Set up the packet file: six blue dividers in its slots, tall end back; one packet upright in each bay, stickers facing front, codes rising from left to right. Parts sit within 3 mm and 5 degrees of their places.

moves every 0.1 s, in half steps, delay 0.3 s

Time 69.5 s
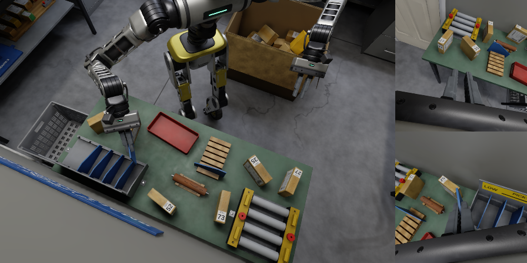C567 R445688312515568428402501481003e408691406 L600680365482568429403500525014e642649468

R389502523500532500500
R389502526500532500500
R389504526500532500500
R392504526501532501500
R397502523501530501500
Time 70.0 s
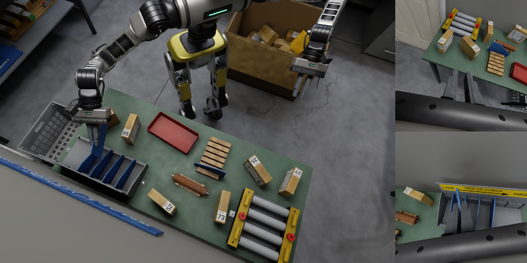C567 R414688318493568427400501510003e409696414 L600680365482568429403500525014e642649468

R420508517500524500500
R444520509500518500500
R462544499500512500500
R473566491500504500500
R483580483
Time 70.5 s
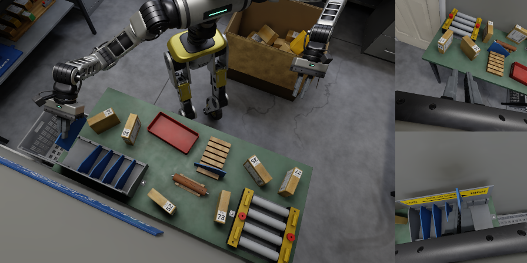C567 R388689324475568432406500535003e410697418 L600680365482568429403500525014e642649468

R490582482
R494568483
R497550489
R500526494
hold
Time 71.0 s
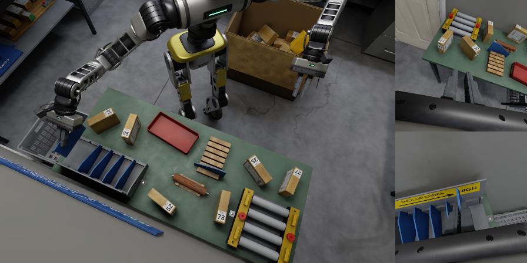C567 R382708321473569433407500538003e414702421 L600680365482568429403500525014e642649468

hold
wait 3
R499498499
hold
hold
hold
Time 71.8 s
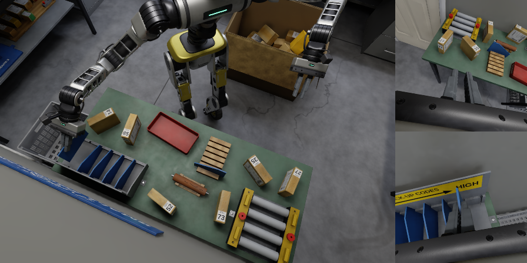C567 R382713320473569433407500538003e415703421 L600680365482568429403500525014e642649468

R496506487
R490516476
R490524476
R494528486
R499532496
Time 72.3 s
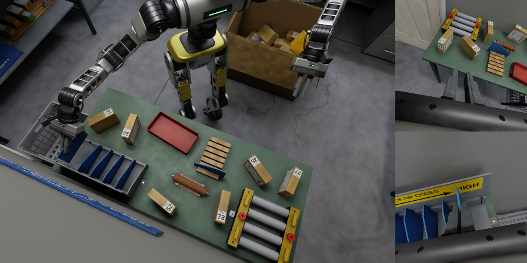C567 R381714317473569433407500538003e414702419 L600680365482568429403500525014e642649468

R500536500
R500536500
R500534500
R500532500
R500530500
